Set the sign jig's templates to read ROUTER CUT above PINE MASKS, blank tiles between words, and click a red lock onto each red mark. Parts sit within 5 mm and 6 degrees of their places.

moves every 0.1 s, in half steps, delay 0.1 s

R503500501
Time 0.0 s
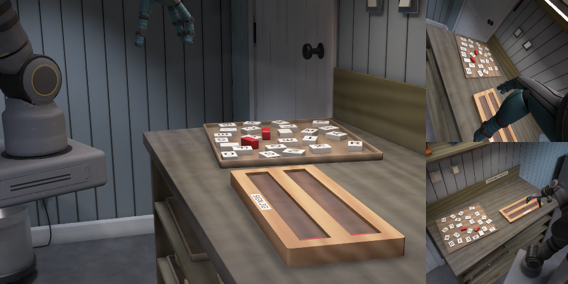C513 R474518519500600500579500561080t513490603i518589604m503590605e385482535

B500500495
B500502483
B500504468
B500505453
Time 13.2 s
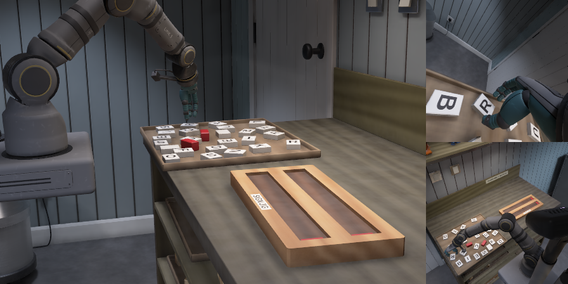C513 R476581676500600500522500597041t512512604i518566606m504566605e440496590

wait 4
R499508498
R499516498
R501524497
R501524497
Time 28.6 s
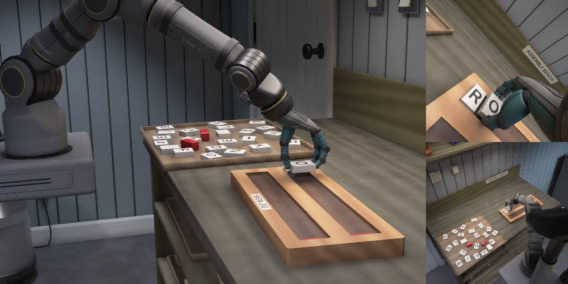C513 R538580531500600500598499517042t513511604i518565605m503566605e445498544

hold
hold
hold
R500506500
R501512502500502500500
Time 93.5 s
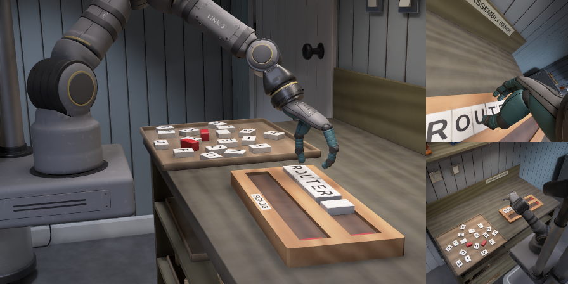C513 R542576528500600499585500447042t512512604i518566605m503567605e454488559

R472500640502422499500
R469498639501422502500
R465498639501422502500
R461498636501420502500
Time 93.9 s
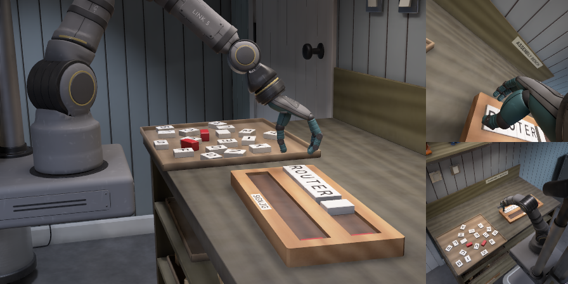C513 R536576553500600499600500493042t512512604i518566605m503567605e448482551

R458498634503420501500
R455498633503420501500
R451496633503422501500
R446496632503422501500
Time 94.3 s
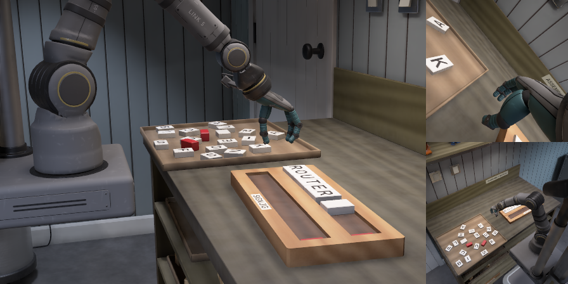C513 R528576577500600499591500540042t512512604i518566605m503567605e449479542

R444496631503420501500
R438498629503420501500
R435500627503420501500
R429500625503422503500
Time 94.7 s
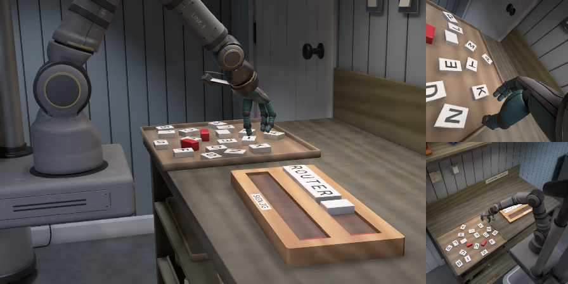C513 R517576600501600499562500579042t512512604i518566605m503567605e455482538

R427500624502422504500
R424498623502420504500e547536527
R421500620501420502500
R418500619503420501500
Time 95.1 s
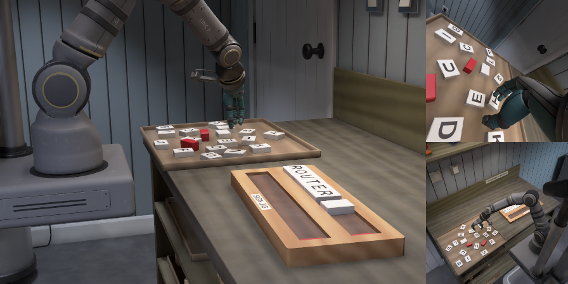C513 R504576622500600499517501598042t512512604i518566605m503567605e463487542

R415504618503422501500
R413508617501422502500
R411516613501422502500
R416522604501426502500
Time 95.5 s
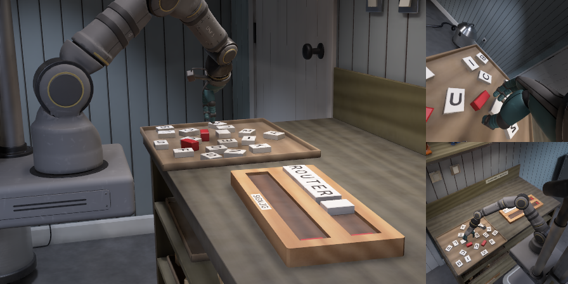C513 R488577643500600499469501595042t512512604i518566605m503567605e469498554

R426524593501436502500
R444522570502452499500
R464516545502468499500
R481508522
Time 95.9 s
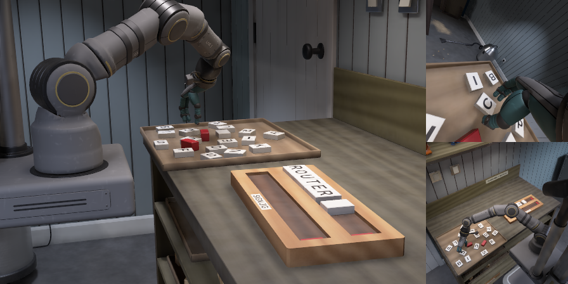C513 R477581657500600500440500580042t512512604i518566605m503567605e470512568

hold
hold
hold
R501510497
R502522499
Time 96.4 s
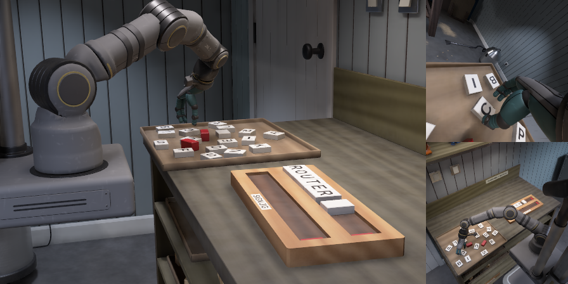C513 R476582658500600500438500578042t512512604i518566605m503567605e470513569

R502530499
R502530499
R501524497
R501516497t500503500i500497500m500497500
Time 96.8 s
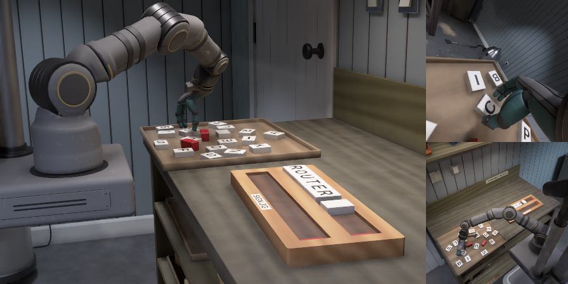C513 R477587658500600500438500579042t512512604i518566605m503567605e470516570

R501510497t500506500i500495500m500495500
Rm500495500
Rt500505500i500495500m500495500
Rt500504500i500496500m500495500
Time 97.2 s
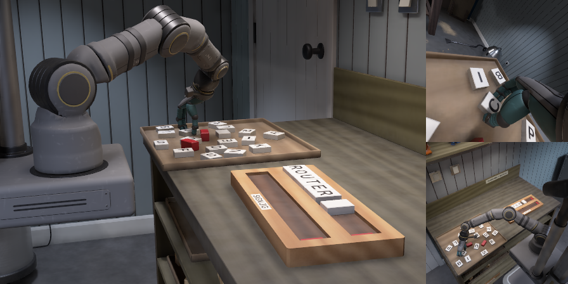C513 R477589658500600500438500579032t512517604i518562605m503562605e470516570

Rt500499500i500501500m500497500
Rt501505499i500498499m500499499
Rt501511498i500495499m500498499
Rt501515497i499492499m501496499
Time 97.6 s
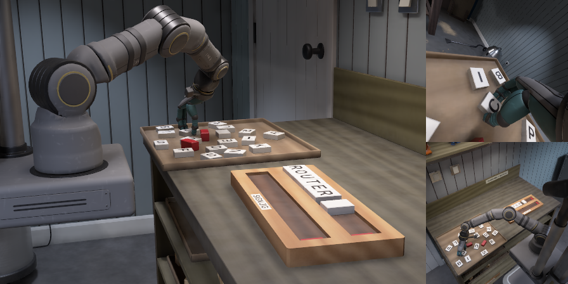C513 R477589658500600500438500579031t513517604i518561605m503561605e470516570

R501488497m501496499
R501474497i499491498m500494498
R501458497
R504450494500504500500t501513497
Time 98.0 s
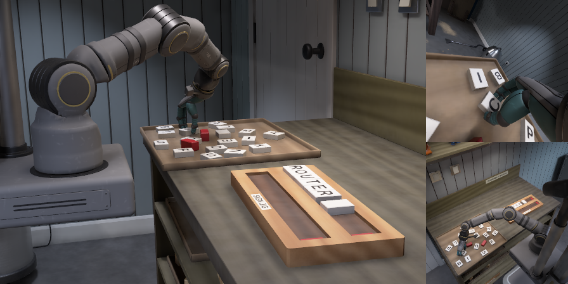C513 R477586658500600500438500579029t513519604i517560605m503560605e470515569

R516448477500514500500i500491498
R533450456500526500500
R555462424500546500500
R574474398500562500500
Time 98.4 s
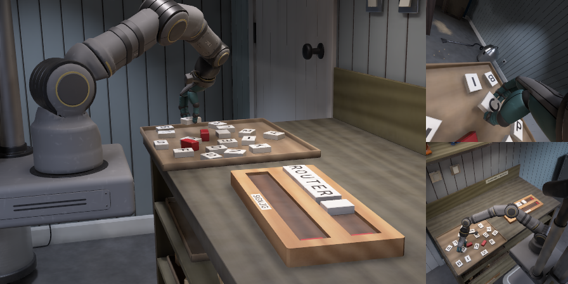C513 R480578654500600500447500585029t513518604i517560605m503560605e470505561

R587488379500574500500
R592494370500578500500
R592498365498580501500
R589500363498582501500
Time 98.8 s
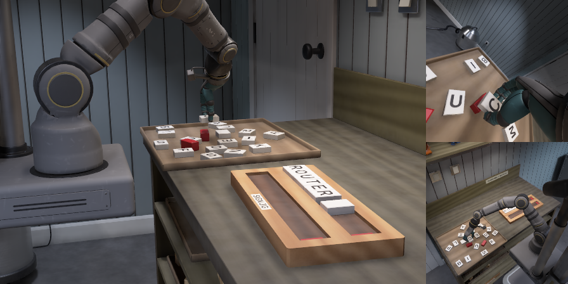C513 R495575633500600500488500599029t513518604i517560605m503560605e467491544

R588500361498582501500
R584500362500582500500
R582500361500582500500
R579500360500582500500
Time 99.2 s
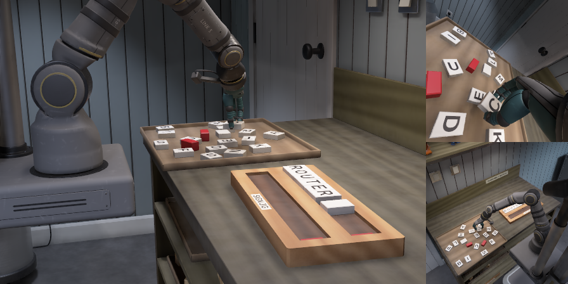C513 R511576609500600500538500593029t513518604i517560605m503560605e459483535

R576498358500582500500
R571498357498580501500
R566498355497580499500
R561498355497582499500t500514497
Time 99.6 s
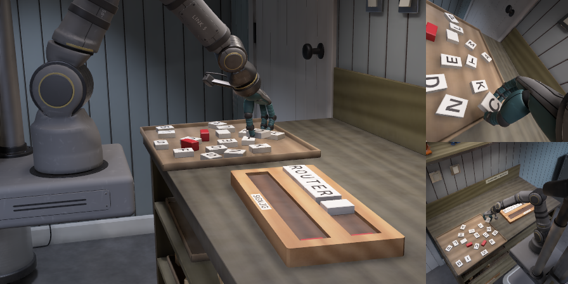C513 R524576584499600500578500563029t513518604i517560605m503560605e452479534

R558498353499582498500
R553498352500582500500
R550498350497582499500
R547500349497582499500
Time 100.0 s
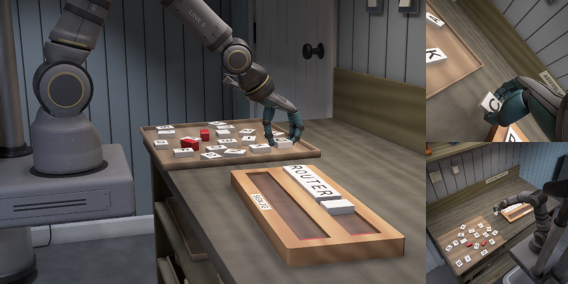C513 R534576558499600501599500517029t512518604i517560605m503560605e449479540

R544498346497582499500
R540498343497582499500
R536498343496582500500
R533498342496580500500e555554554
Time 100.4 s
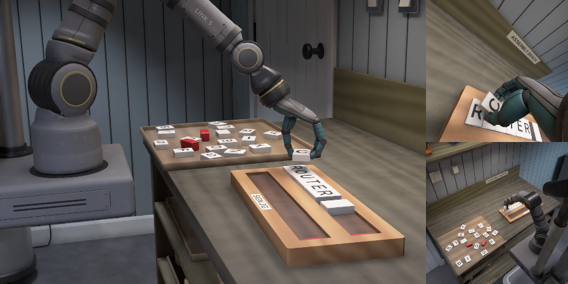C513 R541576530500600501594501467029t512518604i517560605m503560605e454484548

R530500344498580501500
R529500342498582501500
R524506342498582501500
R522512342496580500500
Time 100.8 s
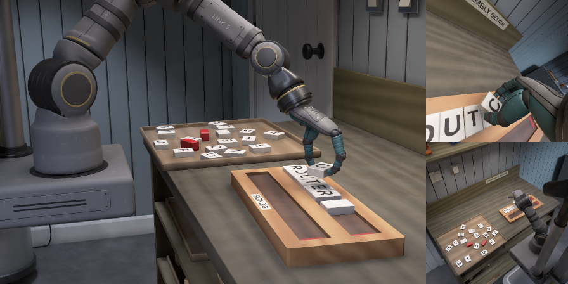C513 R546576502500600501567501426029t512518604i517560605m503560605e467495553

R518516351497574499500
R515518365498566501500
R511516400500550500500
R508512435498534501500
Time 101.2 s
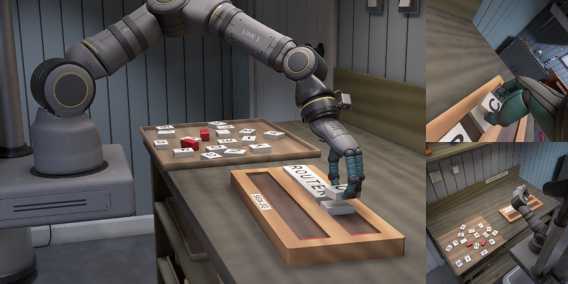C513 R549578476500600500528501404029t512518604i517560605m503560605e481510546

R503506468
R500502487
hold
hold
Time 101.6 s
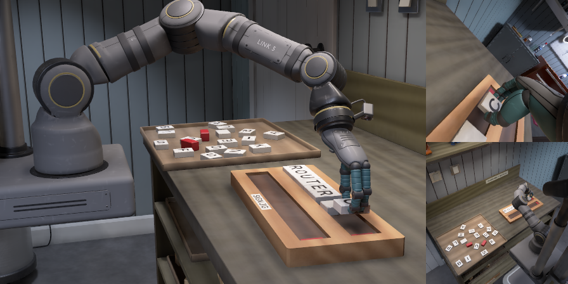C513 R549580470500600500518500402029t512518604i517560605m503560605e483513543

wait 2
R498508501501502497500
R498516501502502495500
R498518501
R500516500
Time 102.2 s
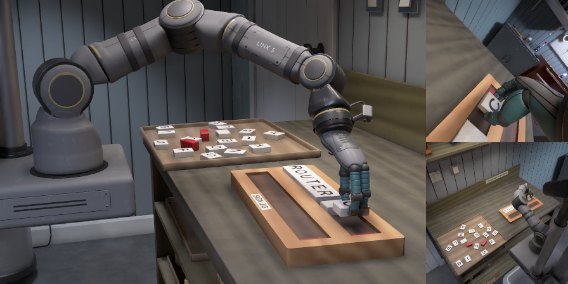C513 R549581470501600500517500401029t512518604i517560605m503560605e483513544

R500514500
R500514500t500510498i500493499m500496500
R500512500t500503500i500498500m500499500
Rt500499500i500501500m500501500
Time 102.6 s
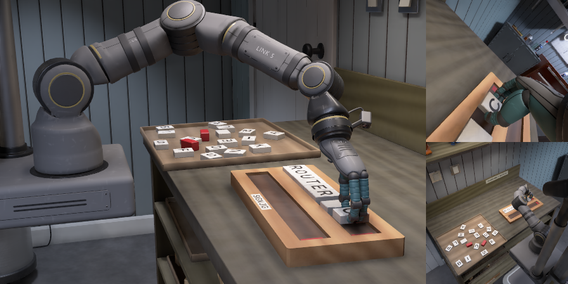C513 R549584471502600500517500401029t512518604i518560605m503561606e483514544

Rt500499500i500501500
Rt500498500i500502500m500502500
Rt500498500i500502500m500502500
Rt501497500i500504500m500504500
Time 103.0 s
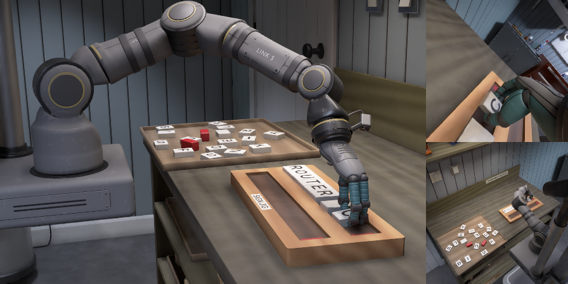C513 R549585471502600500517500401033t511516605i518562605m503562606e483514544

Rt501497500i500503500m500503500
hold
Rm501500500
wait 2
R500492500
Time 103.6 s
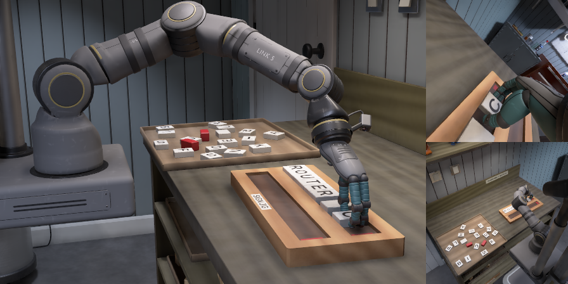C513 R549585471502600500517500401039t512513605i518565605m504565606e483514544

R501482502
R501472506500496500500
R500466515500490500500
R498464538500476500500
